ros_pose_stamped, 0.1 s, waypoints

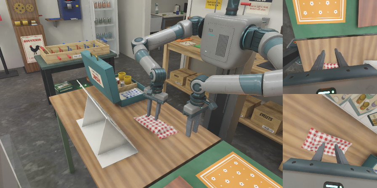R 589 15 876, 5 -4 -100, 37 -93 6, 42. L 529 259 911, 1 0 -100, 99 13 1, 42. Base. Camera 1138 751 1526, -47 -74 -48, -85 53 2
right_pose: {position: {x: 0.5889, y: 0.0147, z: 0.8758}, orientation: {x: 0.982, y: 0.187, z: 0.020, w: 0.026}}
right_gripper: {position: 0.0416}
left_pose: {position: {x: 0.5290, y: 0.2592, z: 0.9107}, orientation: {x: 0.660, y: 0.751, z: 0.002, w: 0.002}}
left_gripper: {position: 0.0418}
base: {forward: 0.0000, left: 0.0000, turn_left: 0.000}

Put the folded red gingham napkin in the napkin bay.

right_pose: {position: {x: 0.5882, y: 0.0150, z: 0.8819}, orientation: {x: 0.995, y: 0.098, z: 0.006, w: 0.007}}
right_gripper: {position: 0.0425}
left_pose: {position: {x: 0.5292, y: 0.2602, z: 0.9101}, orientation: {x: 0.659, y: 0.752, z: 0.002, w: 0.004}}
base: {forward: 0.0001, left: -0.0001, turn_left: 0.000}
